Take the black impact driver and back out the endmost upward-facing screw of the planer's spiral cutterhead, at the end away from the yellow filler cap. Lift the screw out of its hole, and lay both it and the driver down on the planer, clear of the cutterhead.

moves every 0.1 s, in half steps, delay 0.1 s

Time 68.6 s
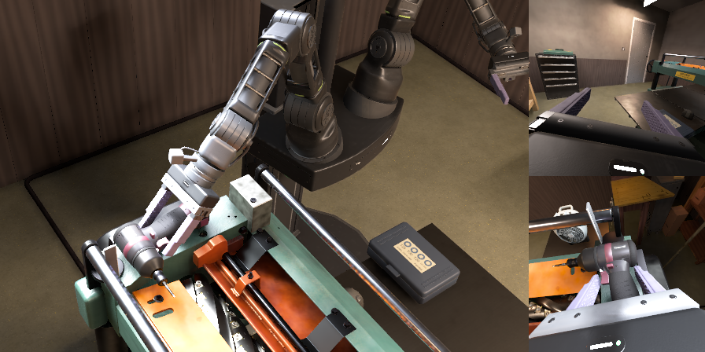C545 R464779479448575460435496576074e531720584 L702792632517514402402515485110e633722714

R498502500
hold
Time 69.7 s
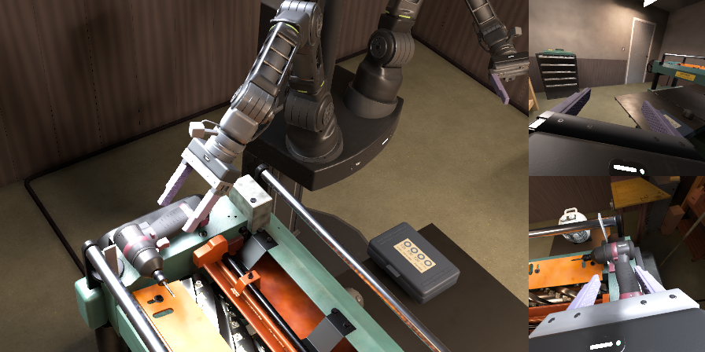C545 R476766483449577461436497577074e535717590 L702792632517514402402515485110e633722714

R589510478507508486500
R575520477507506484460
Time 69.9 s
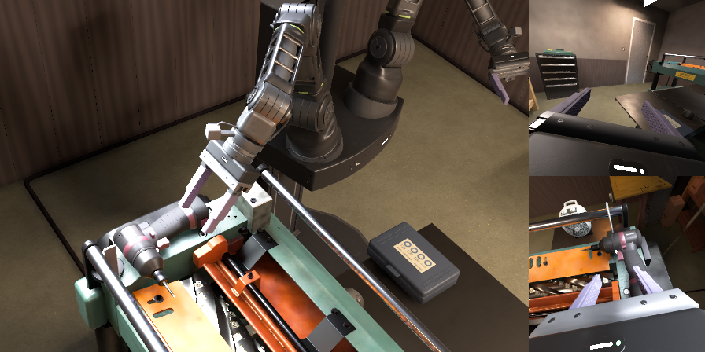C545 R486766481452581465439498579065e534718588 L702792632517514402402515485110e633722714

R554530476505504487462
R521542477
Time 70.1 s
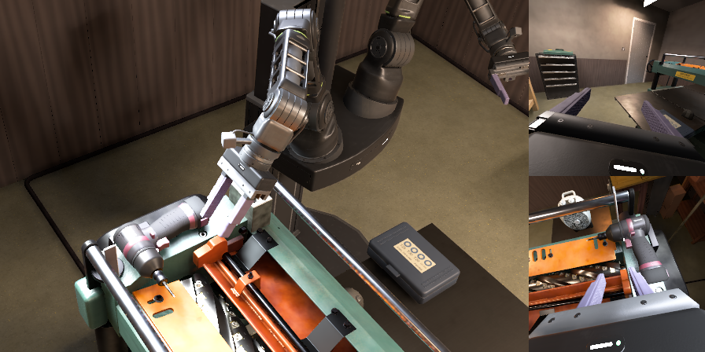C545 R495768479456584468441499580047e533720584 L702792632517514402402515485110e633722714

R491550479502502498500
R476554483
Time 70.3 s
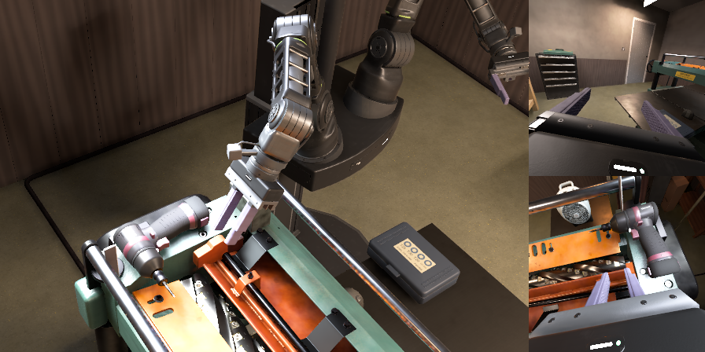C545 R498772476458586470441500581029e532721580 L702792632517514402402515485110e633722714

R472552484
R474550483
